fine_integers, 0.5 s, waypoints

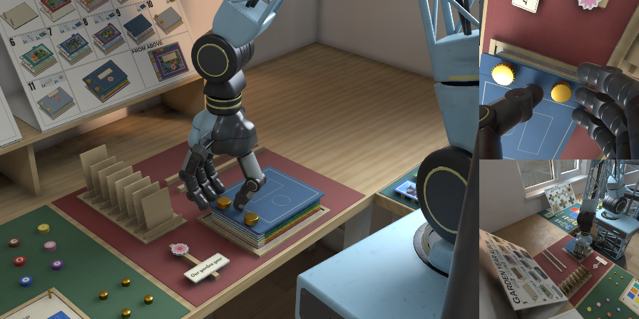R 487 114 72, 0 0 -100, 92 40 0, 36, tips 0 -30 176, 30 28 178, 0 29 178, -30 28 178. Camera -335 735 747, 68 -54 -50, -62 -78 0
48737,11386,7206,17274,26234,29,3606,0,-3046,17576,3034,2800,17788,0,2889,17776,-3034,2816,17809

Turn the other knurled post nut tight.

48902,11230,7178,3822,31180,16,3672,0,-3062,17571,3034,2761,17777,0,2900,17770,-3034,2849,17818
